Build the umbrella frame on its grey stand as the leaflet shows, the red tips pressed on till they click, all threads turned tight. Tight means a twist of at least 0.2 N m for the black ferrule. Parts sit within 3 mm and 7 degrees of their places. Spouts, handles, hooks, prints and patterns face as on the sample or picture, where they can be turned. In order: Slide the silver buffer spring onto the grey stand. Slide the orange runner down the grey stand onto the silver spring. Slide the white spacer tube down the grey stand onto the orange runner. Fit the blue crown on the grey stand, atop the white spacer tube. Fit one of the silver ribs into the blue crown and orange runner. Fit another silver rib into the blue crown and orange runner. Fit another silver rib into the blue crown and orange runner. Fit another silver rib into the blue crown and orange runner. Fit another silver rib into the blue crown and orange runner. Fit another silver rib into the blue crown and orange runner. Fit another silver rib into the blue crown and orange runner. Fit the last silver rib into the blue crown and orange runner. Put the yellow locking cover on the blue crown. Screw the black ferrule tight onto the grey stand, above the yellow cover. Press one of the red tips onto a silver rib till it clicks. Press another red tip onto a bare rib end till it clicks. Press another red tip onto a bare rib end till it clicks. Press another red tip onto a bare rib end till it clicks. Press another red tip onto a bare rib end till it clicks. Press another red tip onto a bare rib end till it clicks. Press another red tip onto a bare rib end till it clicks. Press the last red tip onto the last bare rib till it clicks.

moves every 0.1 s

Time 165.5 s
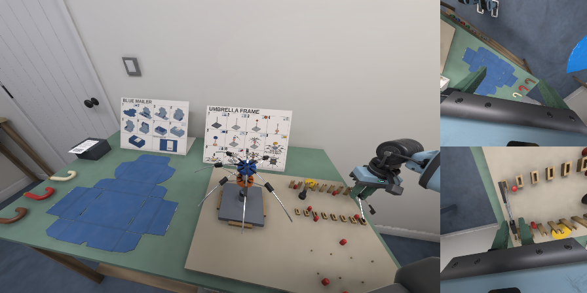C536 R629619333500600500401500517022e641550258 L371518269500600501402500479110e370500202 E488536

R500500500500500500478
hold
hold
hold
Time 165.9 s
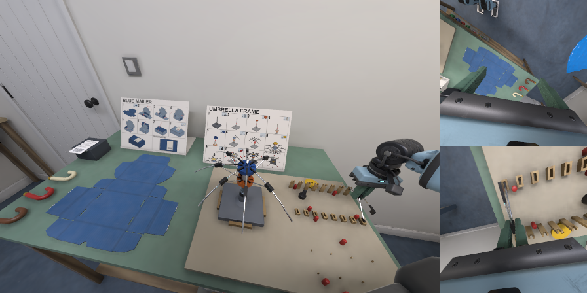C536 R629619333500600500401500517009e641550258 L371518269500600501402500479110e370500202 E488536

hold
hold
R500489500
R500479500
R500479500
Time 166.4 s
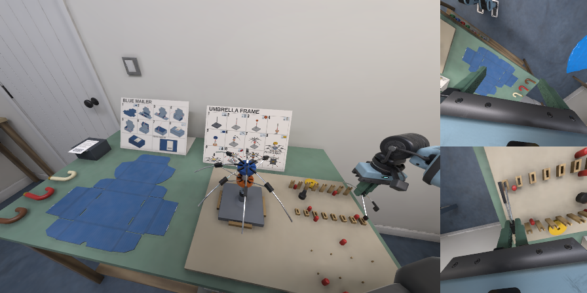C536 R629614333500600500401500517008e641549258 L371518269500600501402500479110e370500202 E488536

R500486499
R500493500
hold
hold
R500500500
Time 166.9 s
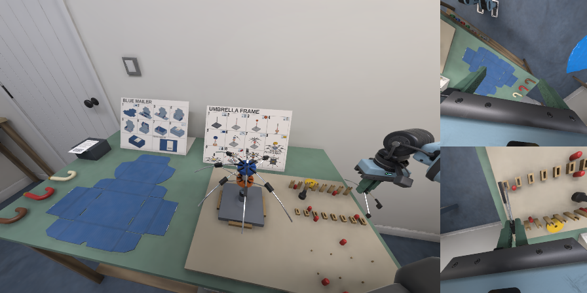C536 R629611333500600500401500517008e641549257 L371518269500600501402500479110e370500201 E488536

R498499500500501500500
R488494499500507500500
R474489499499515500500
R460484498499523500500
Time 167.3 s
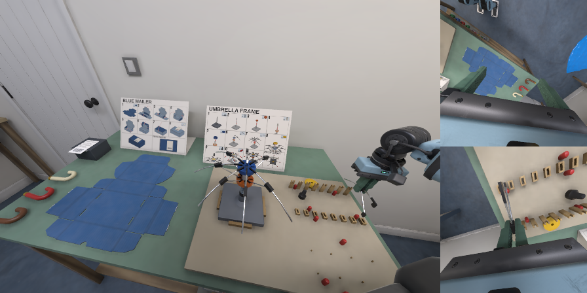C536 R625609332500600500403500525008e641549258 L371518269500600501402500479110e370500202 E488536

R451480497499529499500
R447478497499531499500
R446478497499532500500
R446478497500532500500
